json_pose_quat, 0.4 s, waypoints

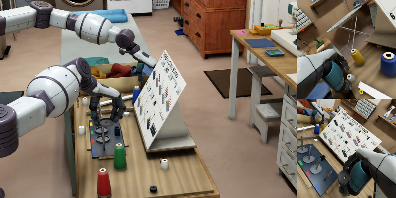R 634 -172 187, 1 1 -100, 94 34 1, 50, tips 21 13 153, 34 82 155, 9 85 154. L 879 418 79, 0 0 -100, -95 30 0, 39, tips 21 -28 153, 33 -88 155, 9 -88 154. Base. Camera 563 -1747 971, 13 90 -41, 99 -15 -2
{"right": {"position": [0.634, -0.172, 0.187], "rotation": [0.002, 0.573, 0.820, 0.006], "gripper": 0.050, "thumb": [0.021, 0.013, 0.153], "index": [0.034, 0.082, 0.155], "middle": [0.009, 0.085, 0.154]}, "left": {"position": [0.879, 0.418, 0.079], "rotation": [0.001, -0.593, 0.805, -0.002], "gripper": 0.039, "thumb": [0.021, -0.028, 0.153], "index": [0.033, -0.088, 0.155], "middle": [0.009, -0.088, 0.154]}, "base": [0.000, 0.000, 0.000]}

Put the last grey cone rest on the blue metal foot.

{"right": {"position": [0.621, -0.120, 0.176], "rotation": [0.000, 0.572, 0.820, 0.006], "gripper": 0.036, "thumb": [0.023, 0.029, 0.152], "index": [0.033, 0.074, 0.153], "middle": [0.009, 0.079, 0.153]}, "left": {"position": [0.879, 0.418, 0.078], "index": [0.033, -0.088, 0.154], "middle": [0.009, -0.087, 0.154]}}
